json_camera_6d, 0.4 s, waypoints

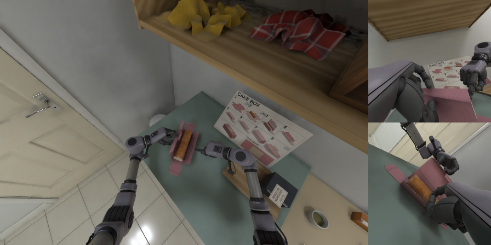R 134 176 734, -18 23 96, -92 -40 -7, 0, tips 32 78 94, 26 110 122, 5 40 64, -11 37 59, -27 36 55. L -52 94 708, 79 26 55, -49 81 32, 14, tips 15 -26 108, 23 -66 110, 5 -44 74, -11 -40 66, -27 -38 60. Base. Head 0 57. Camera 786, 0 -54 -84
{"right": {"position": [0.134, 0.176, 0.734], "rotation": [-0.363, 0.888, -0.282, -0.915, -0.396, -0.072], "gripper": 0.000, "thumb": [0.032, 0.078, 0.094], "index": [0.026, 0.110, 0.122], "middle": [0.005, 0.040, 0.064], "ring": [-0.011, 0.037, 0.059], "little": [-0.027, 0.036, 0.055]}, "left": {"position": [-0.052, 0.094, 0.708], "rotation": [0.361, 0.527, -0.770, -0.490, 0.809, 0.323], "gripper": 0.014, "thumb": [0.015, -0.026, 0.108], "index": [0.023, -0.066, 0.110], "middle": [0.005, -0.044, 0.074], "ring": [-0.011, -0.040, 0.066], "little": [-0.027, -0.038, 0.060]}, "base": [0.000, 0.000, 0.000], "head": [-0.001, 0.999]}

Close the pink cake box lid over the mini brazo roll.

{"right": {"position": [0.148, 0.190, 0.726], "rotation": [-0.311, 0.933, -0.183, -0.918, -0.345, -0.194], "gripper": 0.000, "thumb": [0.033, 0.078, 0.095], "index": [0.027, 0.111, 0.121], "middle": [0.005, 0.040, 0.065], "ring": [-0.011, 0.037, 0.059], "little": [-0.027, 0.036, 0.055]}, "left": {"position": [-0.029, 0.103, 0.706], "rotation": [0.317, 0.566, -0.761, -0.670, 0.701, 0.243], "gripper": 0.012, "thumb": [0.015, -0.027, 0.108], "index": [0.023, -0.065, 0.109], "middle": [0.005, -0.044, 0.075], "ring": [-0.012, -0.040, 0.066], "little": [-0.027, -0.038, 0.059]}, "base": [0.000, 0.000, 0.000], "head": [-0.002, 1.001]}
